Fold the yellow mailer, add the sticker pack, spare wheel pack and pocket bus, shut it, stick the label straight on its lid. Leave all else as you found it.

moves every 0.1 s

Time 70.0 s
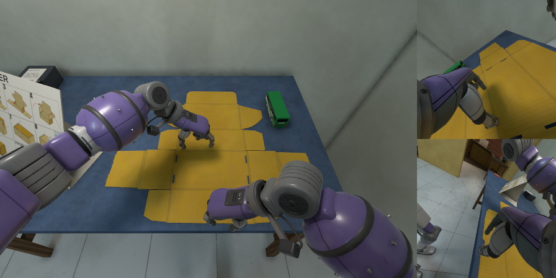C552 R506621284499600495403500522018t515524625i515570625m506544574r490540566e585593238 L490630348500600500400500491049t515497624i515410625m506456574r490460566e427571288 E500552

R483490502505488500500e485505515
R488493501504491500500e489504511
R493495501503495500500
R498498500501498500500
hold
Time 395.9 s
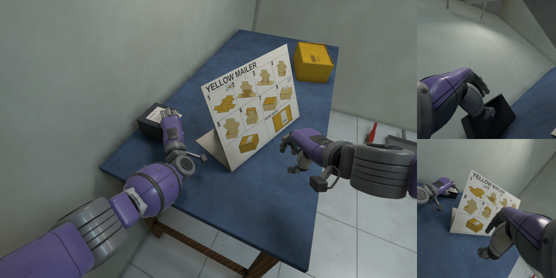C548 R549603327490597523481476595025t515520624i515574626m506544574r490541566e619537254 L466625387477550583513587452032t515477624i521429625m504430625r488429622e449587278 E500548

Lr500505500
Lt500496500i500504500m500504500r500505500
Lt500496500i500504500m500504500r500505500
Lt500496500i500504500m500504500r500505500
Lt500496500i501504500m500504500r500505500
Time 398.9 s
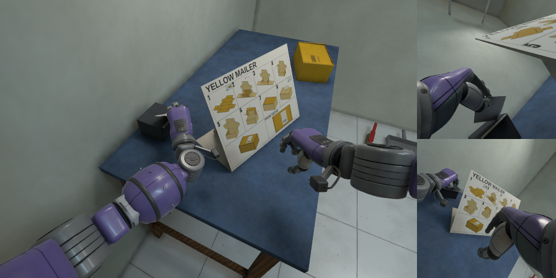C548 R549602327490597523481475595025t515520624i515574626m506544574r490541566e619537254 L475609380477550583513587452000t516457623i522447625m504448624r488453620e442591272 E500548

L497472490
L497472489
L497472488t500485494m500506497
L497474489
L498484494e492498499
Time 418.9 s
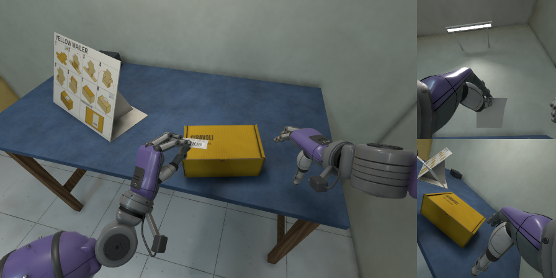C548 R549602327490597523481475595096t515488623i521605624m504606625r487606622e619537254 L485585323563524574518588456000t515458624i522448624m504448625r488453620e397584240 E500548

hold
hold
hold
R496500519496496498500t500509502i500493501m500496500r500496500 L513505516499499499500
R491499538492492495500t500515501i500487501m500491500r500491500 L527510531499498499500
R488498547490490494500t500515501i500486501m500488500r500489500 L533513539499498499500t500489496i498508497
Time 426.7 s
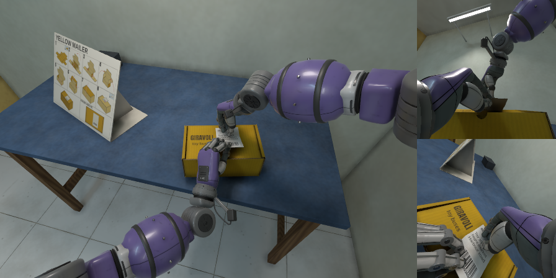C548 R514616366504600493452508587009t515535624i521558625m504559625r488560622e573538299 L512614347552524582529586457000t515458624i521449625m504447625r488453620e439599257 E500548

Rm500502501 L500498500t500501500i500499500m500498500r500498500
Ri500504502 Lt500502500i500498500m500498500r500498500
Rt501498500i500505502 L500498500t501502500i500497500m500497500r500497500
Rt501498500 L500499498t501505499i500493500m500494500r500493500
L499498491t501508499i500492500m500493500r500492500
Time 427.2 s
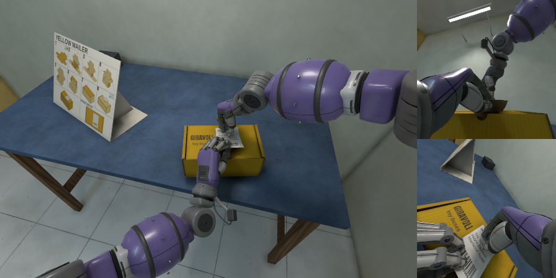C548 R514616366504600493452508587009t515534624i521558625m504559625r488560622e573538299 L512614347552524582529585457006t514464624i521444625m504443625r488448620e439599256 E500548

Rt501498500i500506502 L498497483t502508500r500491501
Rm500504502 L498497479t503505500r500492501
Rt500501500i500511503 L497497477t504502500
Ri500512503m500506503 L492494474t505500500i500499501
Ri500513504 L485490471t505499500
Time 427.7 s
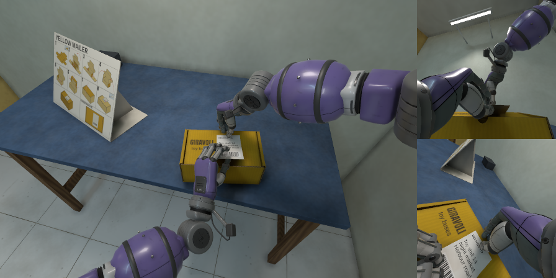C548 R514616366504600493452508587009t516533625i521556624m504558625r488560622e573538299 L510611336552524582529585457020t515473624i521438625m504438625r488437621e432601249 E500548

Rt499501500i501512503 L477487471t502499500
Ri501512503m500505502 L473485472t501498500
Ri501513503 L472482474t500498500
Rm499505502 L471480476
Ri501513503m499505502 L469479478t499499500
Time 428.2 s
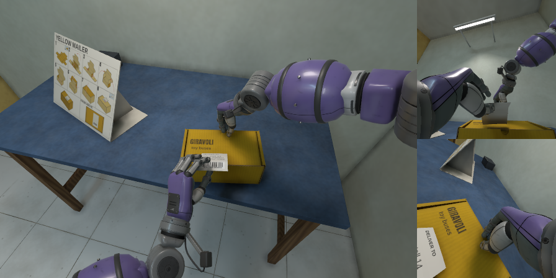C548 R514616366504600493452508587009t515534625i521557625m504559625r488560622e573538300 L495602320552524582528585456018t517470624i521437626m504438625r488437621e414596236 E500548

Ri501514503 L469478479t498499500
L469477480
L471479482
Ri501514502 L482487489
Lt499499501
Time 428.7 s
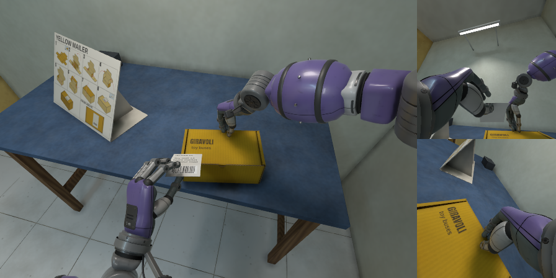C548 R514616366504600493452508587010t515534625i521559625m504560625r488560622e573538300 L481591310552524582528585456017t515470624i521437626m504438625r488437621e398586229 E500548

Ri501514503
hold
hold
Lt500501500
Rm500503502 L500501502t500501499
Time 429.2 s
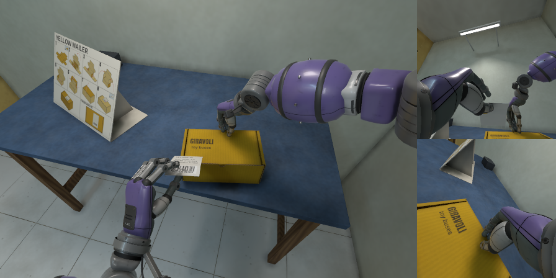C548 R514616366504600493452508587011t515534625i521560625m504560625r488560622e573538300 L481591310552524582529586457016t515469625i521437626m504438625r488437621e398586229 E500548

L499501503
hold
hold
hold
Ri500512503m500502502
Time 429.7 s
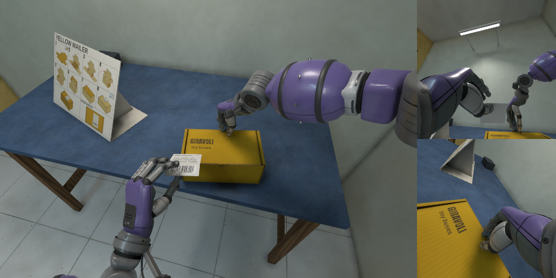C548 R514616366504600493452507587011t515534625i521560625m504560626r488560622e573538299 L480591310552524582529586457017t515470624i521437626m504438625r488437621e398586229 E500548

hold
Rm500502501
R501503499 L506501507499500500500t501500500
R501493499i501512502e501492500 L515501519497500500500
R504487499499497499500e505489499 L521500527496500500500
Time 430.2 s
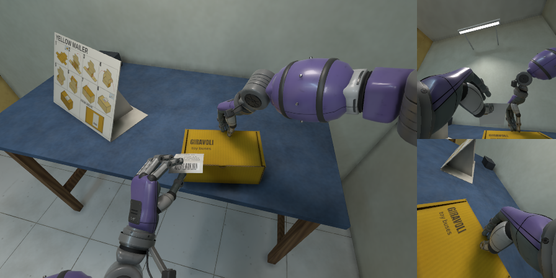C548 R514615365504600493452508587016t515534625i521568628m504562627r488560622e574537299 L484591314552525581529585455017t515470624i521437626m504438625r488437621e401588230 E500548

R509487496499493500500i500499499m500499499e511490496 L522500527495501500500
R515492492499490499500i499491498m500498499 L522501526495501501500
R518493491499488499500i499490498m500498499 L522500526496500501500t500500501
R519496490498486499500 L523501527496500500500e523510522
R520496490498486499500 L523500528495500500500
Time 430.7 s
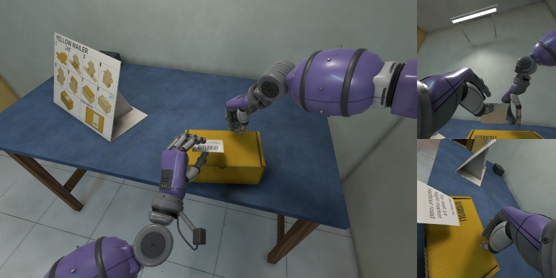C548 R522610362507599492436511576011t515534625i521561626m504560626r488560622e582534296 L496592329553532579528581449017t515470625i521437626m504438625r488437621e414595241 E500548

R519496490499487499500 L522500526495500501500
R519496490499486499500 L522501526495500501500
R519496490498486499500 L519503523t500500499
R519496491498486499500 L514507518498500500500
R514497493499490499500 L509511513t499500499
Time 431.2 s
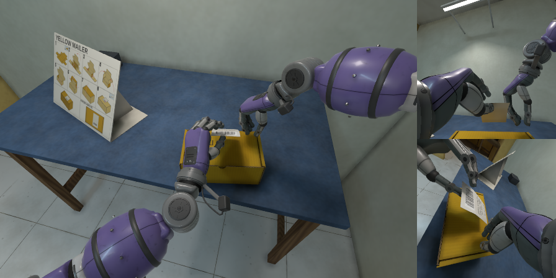C548 R533607356511599493418513556011t515534625i521560626m504560625r488560622e590535291 L507593342552537577528578443017t515470624i521437626m504438625r488437621e426598250 E500548

R506499496499495500500 L507512511
L507513510
R500501500500500500500 L506513509
R500500501 L505510507
hold
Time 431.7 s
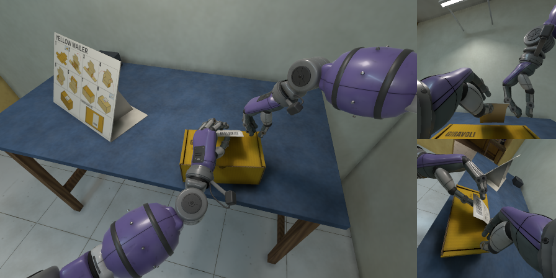C548 R535607355512599493416514553011t515534625i521560626m504560625r488560622e591535290 L510600347552538576528577443017t515470624i521437626m504438625r488437621e431599253 E500548

Lt500500501
hold
hold
L500501500t501500500
hold
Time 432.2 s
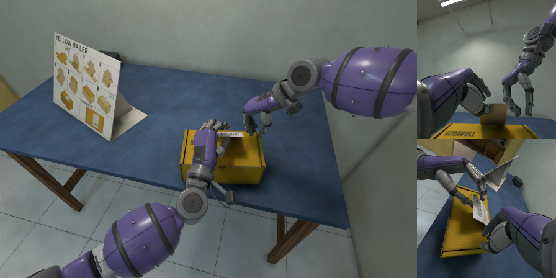C548 R535607355512599493416514553011t515534625i521560626m504560625r488560622e591535290 L510600347552538576528577443017t515470625i521437626m504438625r488437621e432599254 E500548

hold
hold
hold
hold
hold
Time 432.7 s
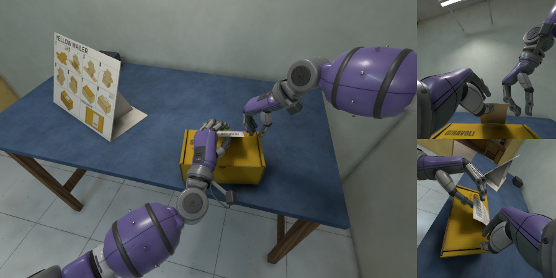C548 R534607355512599493416514553011t515534625i521560626m504560625r488560622e591535290 L511600347552538576528577443017t515470625i521437626m504438625r488437621e432599254 E500548

L500503500t500499499
L500507499500499500500
L500510496
L500510494e499501498
L500512493t500501500e498501498
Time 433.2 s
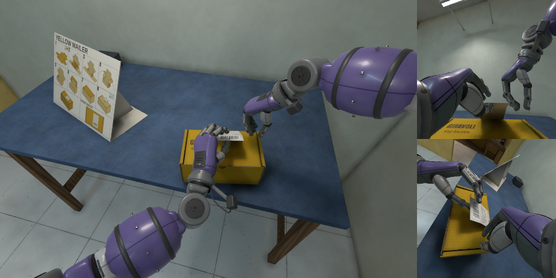C548 R534607355512599493416514553011t515534625i521560626m504560625r488560622e591535290 L510604346552538577528577443016t515469624i521437626m504438625r488437621e432599253 E500548

L500513493e500501497
L500514494
L500513496
L500512497t499500501
L500510498
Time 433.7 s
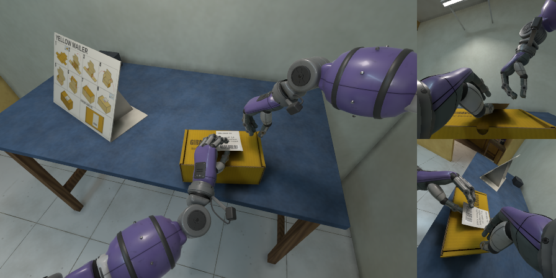C548 R534607355512599493416514553011t515534625i521560626m504560625r488560622e591535290 L510611343552538577528577443017t515470624i521437626m504438625r488437621e432600251 E500548

L500510499
L500509499
hold
L500502500
Lt501500500
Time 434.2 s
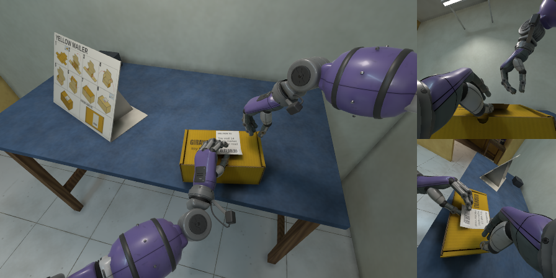C548 R534607355512599493416514553011t515534625i521560626m504560625r488560622e591535290 L510614343552538577528577443017t514470625i521437626m504438625r488437621e433600251 E500548

hold
Lt501500499
hold
hold
hold
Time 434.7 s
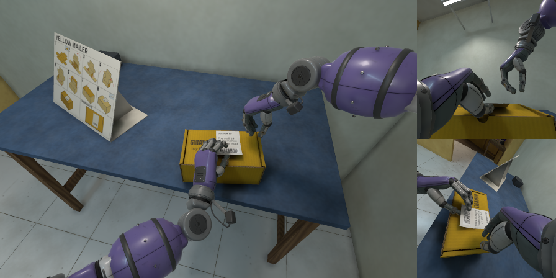C548 R534607355512599493416514553011t515534625i521560626m504560625r488560622e591535290 L510614343552538577528577443017t515470624i521437626m504438625r488437621e433600251 E500548

L500500499
hold
hold
Lt500500501
hold
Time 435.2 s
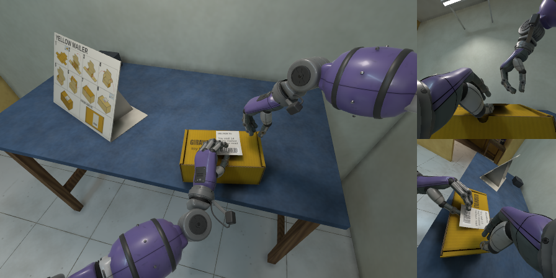C548 R534607355512599493416514553011t515534625i521560626m504560625r488560622e591535290 L510614343552538577528577443017t515470624i521437626m504438625r488437621e433600251 E500548

hold
hold
hold
L500500498
L500500496500501500500
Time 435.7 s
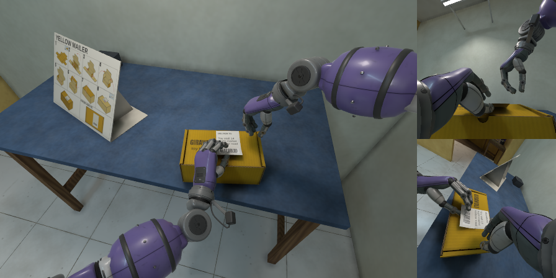C548 R534607355512599493416514553011t515534625i521560626m504560625r488560622e591535290 L510614342552538577528577443017t515469625i521437626m504438625r488437621e433600251 E500548

L500500495
L500499495500501500500
L500499496t500500499
hold
hold
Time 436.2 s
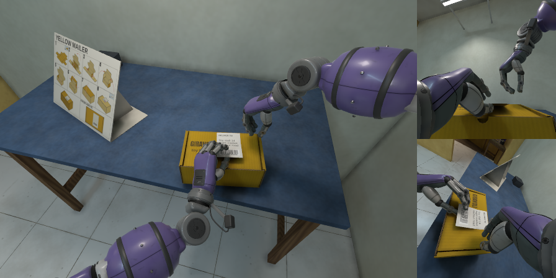C548 R534607355512599493416514553011t515534625i521560626m504560625r488560622e591535290 L510614340553538576527577443017t515469624i521437626m504438625r488437621e432600250 E500548

hold
hold
R498505492500501500500
R497511485500502500500 L500499500
R497513482500502500500e507499495 L500498500t499500501
R497512484500502500500 L500498500
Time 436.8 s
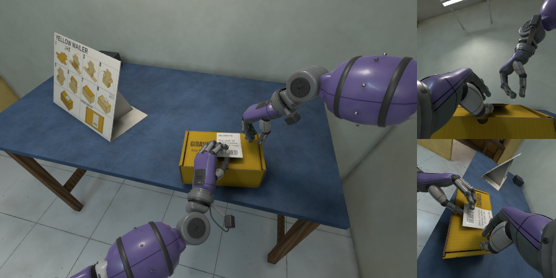C548 R533611350512599493417514554011t515534625i521560626m504560625r488560622e593535289 L510614340553538576527577443017t515470624i521437626m504438625r488437621e431600250 E500548

R497511490
R499512496
R500510500
R500509500
R500506500 Lt501500500
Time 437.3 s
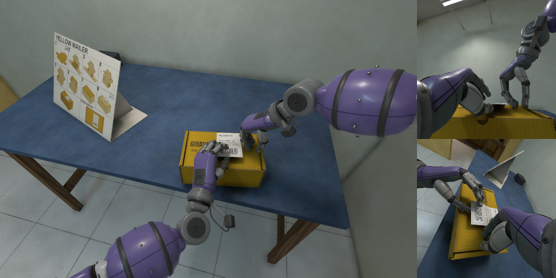C548 R533616347512599492418514555011t515534625i521560626m504560625r488560622e593537288 L510614340553538576527577443017t514470625i521437626m504438625r488437621e431600250 E500548

Lt501500499
L499500499500501500500
L499500497
L499500496500501500500
L499500495500501500500
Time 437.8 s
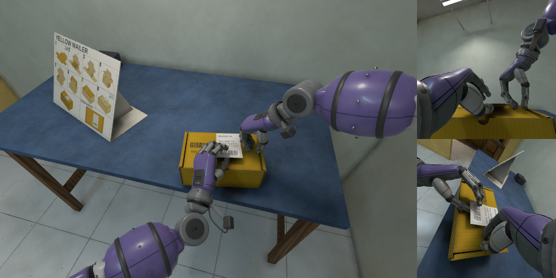C548 R533617348511599492418514555010t515534625i521559625m504559625r488560622e593538288 L510614339554538575527577442017t515470624i521437626m504438625r488437621e430600249 E500548

Ri501501500 L499500495500501500500
L499500496500501500500
L500500497500501500500
hold
Lt500499501
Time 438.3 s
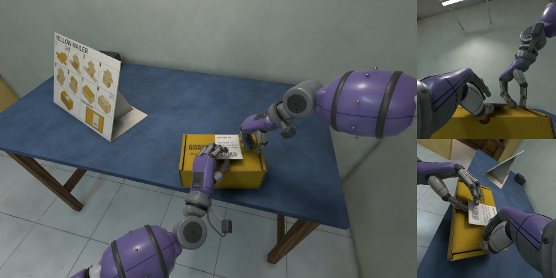C548 R533617348511599492418514555010t515534625i522559625m504559625r488560622e593538288 L510614338555538575526577442017t515470624i521437626m504438625r488437621e429600249 E500548

Ri500501501
hold
Ri499502501
hold
R500503500
R501504500 L500500501
R501504500 L500500503
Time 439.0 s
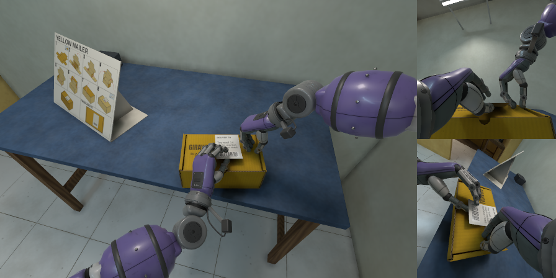C548 R533617348511599493418513555009t515534625i521558625m504559625r488560622e593538288 L510614338555538575526577442016t515469625i521437626m504438625r488437621e429600249 E500548

L500500504
Ri500504501 L500500505
L500500505
L500500505
L500501505
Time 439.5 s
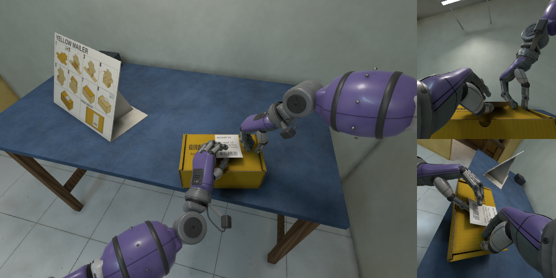C548 R532617348511599493418513555009t515534625i521558625m504559625r488560622e593538288 L510614340555538575526577442016t515469625i521437626m504438625r488437621e430600250 E500548

Ri501505501m500502501
hold
R501504500
Ri500505501
hold
Ri500506502
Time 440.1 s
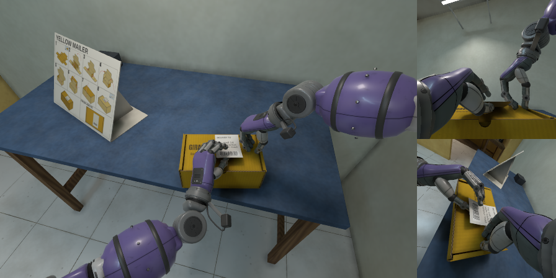C548 R533617348511599493418513555009t515534625i521559625m504559625r488560622e593538288 L510614341555538575526577442016t515469625i521437626m504438625r488437621e430599251 E500548

Rm500503501 Lt500496500i500504500m500502501r500502500
Lt500493500i500506500m500504501r500505500
R501504500 L500500501i500507499m500505500
Lt499494499i500507499m500506499r500505500
Ri501506502 Lt499494500i500506500m500506500r500505500
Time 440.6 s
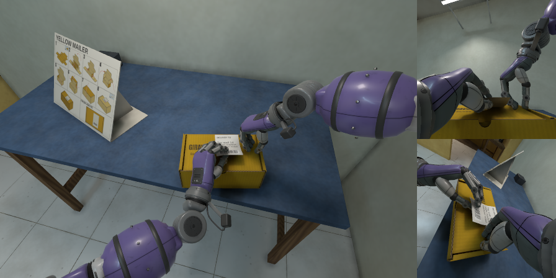C548 R533617348511599493418513555010t515534625i521559625m504560625r488560622e593538288 L510614341555538575526577442001t515461625i521446625m504444625r488443622e430599251 E500548

Ri501507502 Lt500495500m500505500r500505500
Lt500498500i500501500m501500500r500506500
Lt501491496i499505497m500501498r500506500
Lt502483493i499509496m500503498
Lt502479490i499512494m500505497
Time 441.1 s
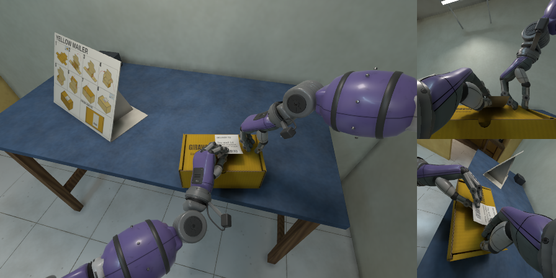C548 R533617348511599493418513555010t515534625i521559625m504560625r488560622e593538288 L510614341555538575526577442000t515457624i521447625m504447624r488451622e430599251 E500548

Ri500508502m499502502 Lt502481492
Li499513495m501505498
hold
Rm500502501
hold
hold
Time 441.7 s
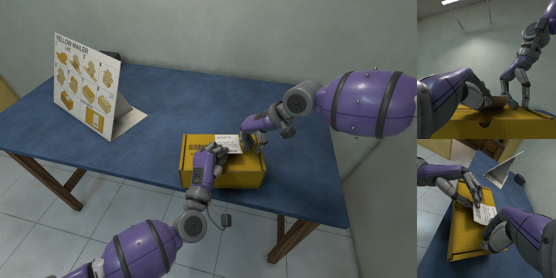C548 R532617348511599493418513555010t515534625i521559625m504560625r488560622e593538288 L510614341555538575526577442000t515457624i522448626m505448624r488452622e430599251 E500548

L500496502
L500492504
L500491505
L500491506
Ri500508501 L500491507
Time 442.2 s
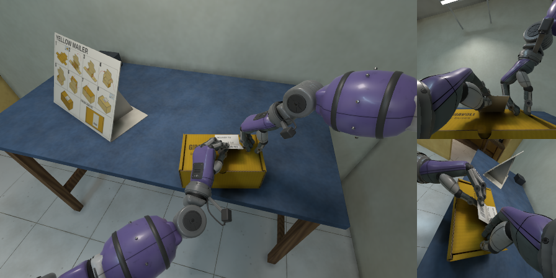C548 R533617348511599493418513555010t515534625i521559625m504560625r488560622e593538288 L510610343555538575526577442000t515457624i522448626m505448624r488452622e430599252 E500548

L500492507
L500493507
L500494507
Ri501506502 L500494505
L500495503
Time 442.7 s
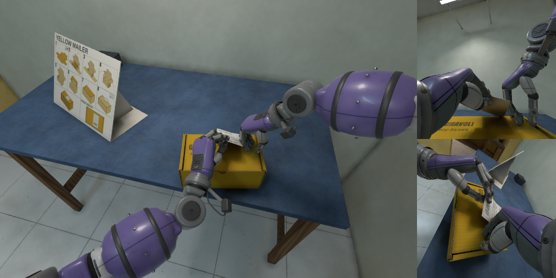C548 R533617348511599493418513555011t515534625i521561625m504560625r488560622e593538288 L510606346555538575526577442000t515456624i522448625m505448625r488452622e430599253 E500548

L500495502
L500495502
hold
Ri500505502
hold
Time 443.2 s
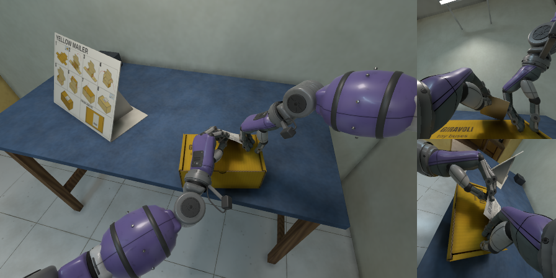C548 R533617348511599493418513555011t515534625i521560625m504560625r488560622e593538288 L510604347555538575526577442000t515456624i522448625m505448625r488452622e430598254 E500548

hold
hold
L500495498
Rm501501501 L500490496
L499488496
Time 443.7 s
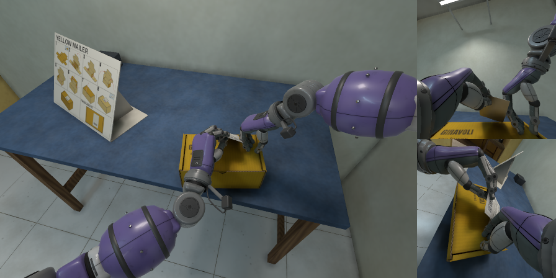C548 R533617348511599493418513555011t515534625i521560626m504560626r488560622e593538288 L510602346555538575526577442000t515456624i522448625m505448625r488452622e429599253 E500548

Rm500501500 L500489497e495499501
R501501499 L500493499
R502497500i501505501 L500498500t502483493i498513494m500506497
R505492502m500499500
R508487503i500500499
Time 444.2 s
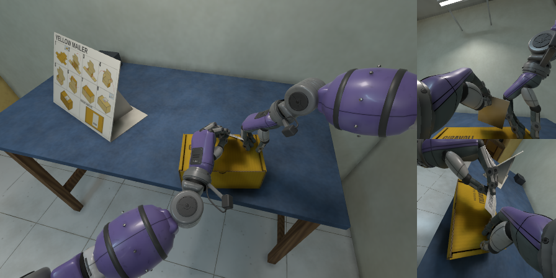C548 R534615348511599492418514555013t515534625i522564627m504561626r488560622e594537288 L510598344555538575526577442000t515456624i522448625m504448625r488452622e428598253 E500548

R512486504i499496499
R513487505i499496499
R508493503
R503497501
Ri500499500
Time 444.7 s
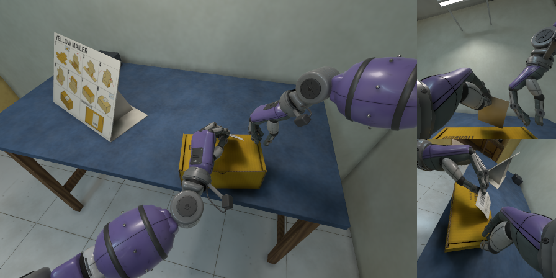C548 R538610349511599492418514555011t515534625i521560625m504560626r488560622e596535286 L510598344555538575526577442000t515456624i522448625m504448624r488452622e428598253 E500548

L500500500
hold
hold
L501502500500497497500
L501503499500494493500
L501504499500493491500
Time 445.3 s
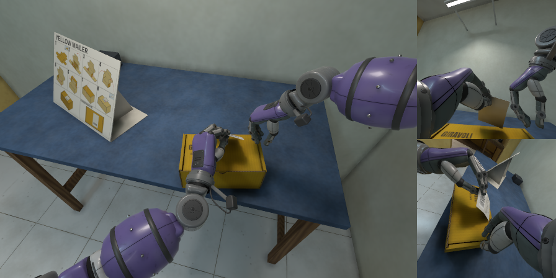C548 R538609349511599492418514555010t515534625i521559626m504560626r488560622e596535286 L510599344553534578534575444000t515456624i522448625m504448624r488452622e431599252 E500548

L501503499500493492500
L501504499500492492500
L501504499500492492500
L501503500500493492500
L501503500499493492500
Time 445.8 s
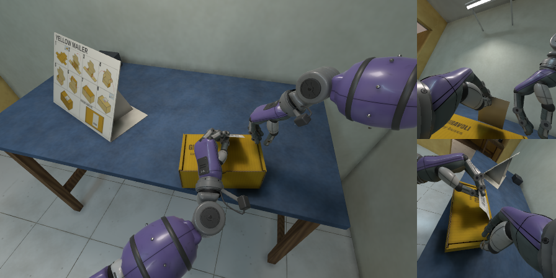C548 R538609349511599492418514555010t515534625i521559626m504560626r488560622e596535286 L510601344547526584553568449000t515456624i522448625m504448624r488452622e440602249 E500548

L501502499
L501501499
hold
hold
L500503500
L500506499
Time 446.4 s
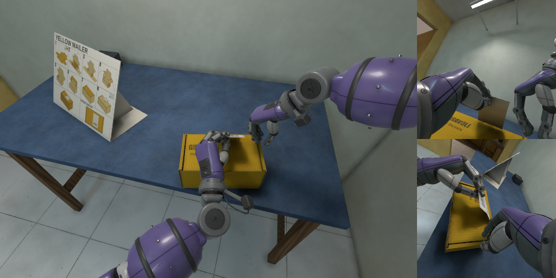C548 R538609349511599492418514555010t515534625i521559626m504560626r488560622e596535286 L510602344545526585555567450000t515456624i522448625m504448624r488452622e442602248 E500548

L500507497
L500508495
L500510494
L500510493
L500511492
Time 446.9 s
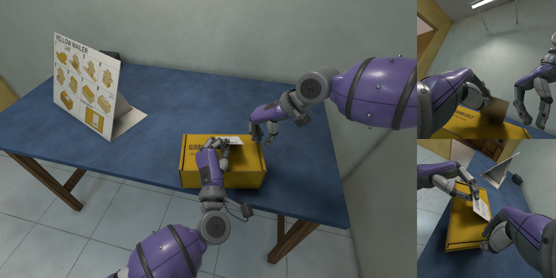C548 R538609349511599492418514555010t515534625i521559626m504560626r488560622e596535286 L510606341545526585555567450000t515456624i522448625m504448624r488452622e442603246 E500548

L500511493
L500511496t502483493m500506496
L500510498
L500509498
L500507497
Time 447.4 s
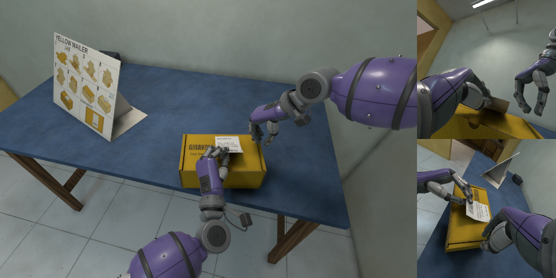C548 R538609349511599492418514555010t515534625i521559626m504560626r488560622e596535286 L510612339545526585555567450000t515456624i522449625m504448624r488452622e442603245 E500548

L500504498
hold
hold
R489501504500499500500e491498508 L500500500
R477502508500498500500e482499514
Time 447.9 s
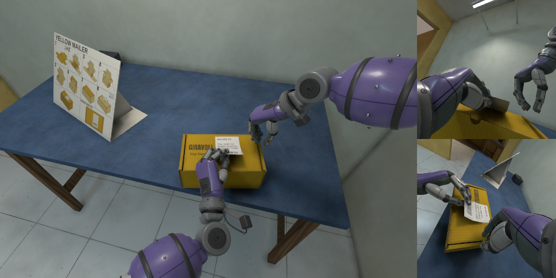C548 R538610349511599492418514555010t515534625i521559626m504560626r488560622e595535287 L510613338545526585555567450000t515456624i522449625m504448624r488452622e442603245 E500548

R472502509500497500500 L500500499
R473502509500497500500 L500500499500501499500
R475503508500498500500
R474503507500498500500
R474507504
